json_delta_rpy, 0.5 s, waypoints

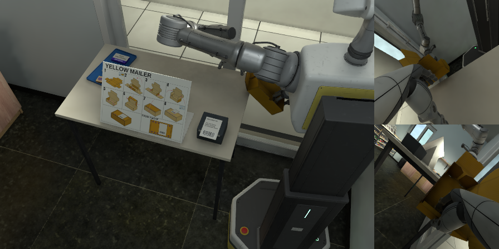R 461 79 712, 11 40 -91, 3 91 41, 5, tips 18 45 133, 26 67 134, 6 67 131, -10 64 129. L 482 352 914, 10 7 -99, 6 100 8, 98, tips 9 6 134, 25 -109 135, 7 -107 136, -11 -109 131. Base. Camera -788 406 2090, 61 8 -79, 12 -99 -1

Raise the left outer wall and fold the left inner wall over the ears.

{"right": {"position": {"x": 0.3, "y": 0.1, "z": -1.2}, "rotation": {"roll": -1.4, "pitch": 0.1, "yaw": 0.1}, "grip": 0.00, "thumb": {"thumb_x": -5.8, "thumb_y": 32.2, "thumb_z": -17.2}, "index": {"index_x": -2.2, "index_y": -15.0, "index_z": -5.4}, "middle": {"middle_x": -0.3, "middle_y": -7.6, "middle_z": -2.5}, "ring": {"ring_x": -0.1, "ring_y": -2.6, "ring_z": -1.0}}, "left": {"position": {"x": -0.2, "y": -6.7, "z": 1.9}, "rotation": {"roll": -0.3, "pitch": 0.1, "yaw": -0.5}, "grip": 0.91, "thumb": {"thumb_x": 0.5, "thumb_y": -3.4, "thumb_z": 0.0}, "index": {"index_x": -0.1, "index_y": 3.1, "index_z": 0.1}, "middle": {"middle_x": -0.6, "middle_y": 2.0, "middle_z": -0.1}, "ring": {"ring_x": 0.0, "ring_y": 3.5, "ring_z": 0.0}}, "base": {"forward": 0.1, "left": 0.1, "turn_left": 0.0}}
